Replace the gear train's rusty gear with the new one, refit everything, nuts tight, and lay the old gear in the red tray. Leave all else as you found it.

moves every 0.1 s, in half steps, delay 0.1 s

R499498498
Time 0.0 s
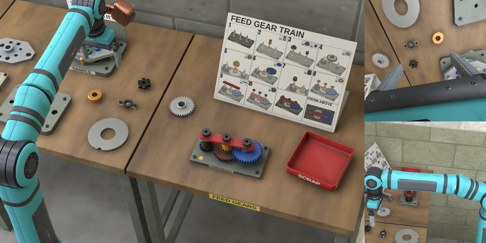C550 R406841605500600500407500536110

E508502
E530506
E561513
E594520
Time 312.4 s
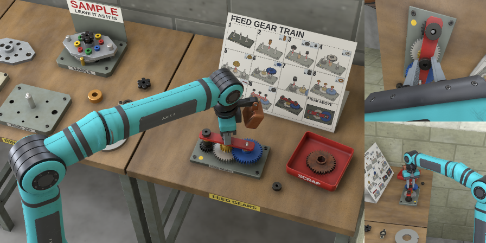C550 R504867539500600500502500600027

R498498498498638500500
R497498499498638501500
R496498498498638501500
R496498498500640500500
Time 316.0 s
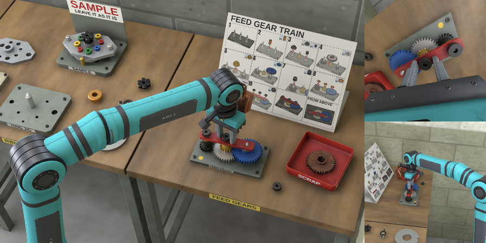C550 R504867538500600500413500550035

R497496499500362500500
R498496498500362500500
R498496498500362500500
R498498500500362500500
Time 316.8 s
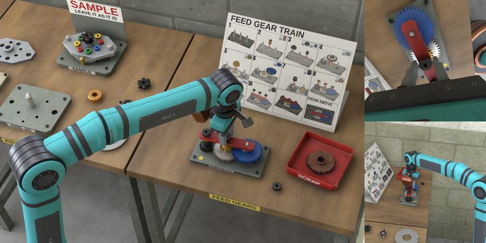C550 R504867538500600500459500409035

R497498499500368500500
R498498500500408500500
R498498500500452500500
hold
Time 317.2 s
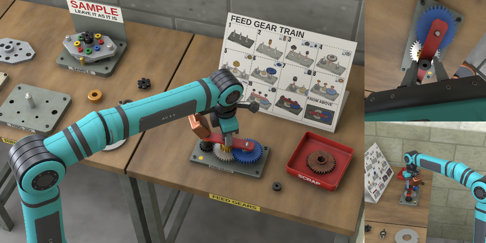C550 R504867538500600501527500404035

R496496499498498499484
hold
R497496497500500500500
hold
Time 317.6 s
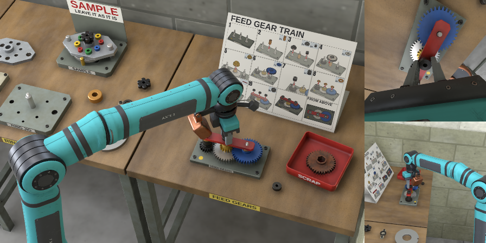C550 R504867538500600500530500405027

R499496497500508500500
R499498497500548500490
R498498499500592500500
R498498498500624500500
R498498498500636500500
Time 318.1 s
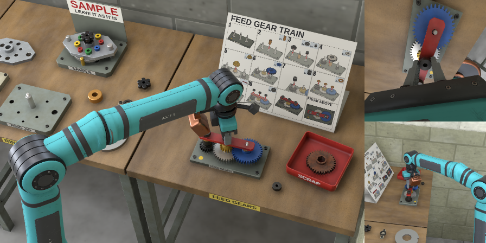C550 R504867538500600500507500400027

R498498498500638500500
R497498499500638500500
R496498498500638500500
R497498497500638500500
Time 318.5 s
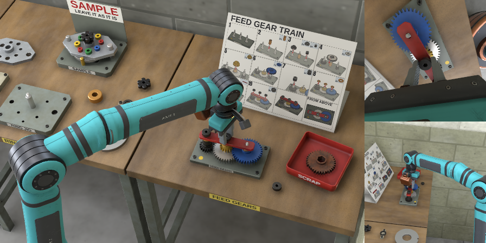C550 R504867539500600500431500427027

R497498498500638500500
R497498497500638500500
R498498498500640500500
R498498498500640500500
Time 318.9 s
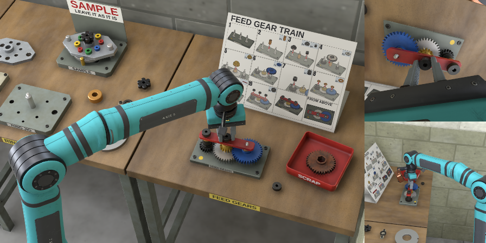C550 R504867539500600500400500502027

R498498499500638500500
R496498497500638500500
R498498497500638500500
R497498497500638500500
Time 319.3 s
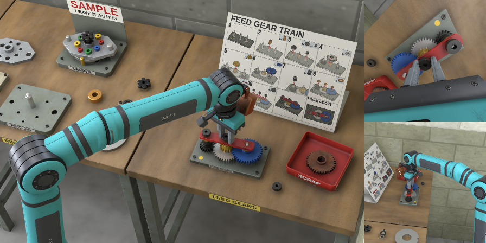C550 R504867539500600500435500576027

R496498498500638500500
R497498497500638500500
R498498498500640500500
R498498498500640500500
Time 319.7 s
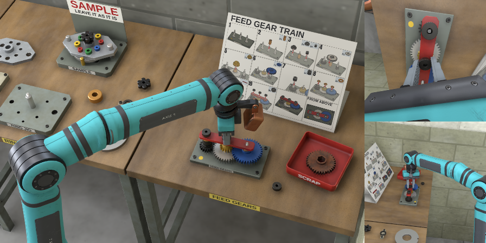C550 R504867538500600500512500599027

R497498499500638500500
R496498498500638500500
R497498497500638500500
R497498498500638500500
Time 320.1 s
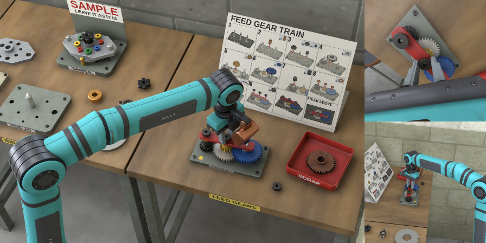C550 R504867538500600500582500557027

R496498498500638500500
R498498498500638500500
R498498498500640500500
R498498499500632500500
